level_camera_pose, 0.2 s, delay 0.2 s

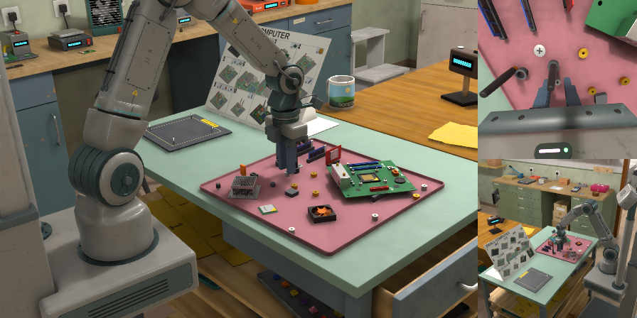R 83 596 1263, 0 100 0, 53 0 -85, 23. Base. Camera 626, -2 41 91, 100 6 0
R521649566500600500553500415023 B500500500

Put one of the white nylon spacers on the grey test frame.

R521652566500600500553500415023
